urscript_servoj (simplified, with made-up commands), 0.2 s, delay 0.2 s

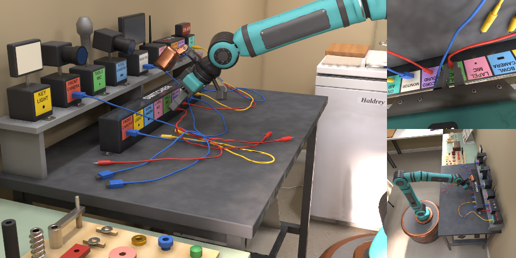R joints -7 -5 116 -12 29 18, 728 58 57, 65 -3 -76, 5 100 1, 11. Camera 211 1380 463, 31 -89 -32, -94 -33 1
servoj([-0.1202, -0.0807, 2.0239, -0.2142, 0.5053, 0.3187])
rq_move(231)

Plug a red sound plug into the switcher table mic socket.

servoj([-0.1176, -0.0696, 2.0161, -0.2149, 0.4931, 0.3162])
rq_move(255)
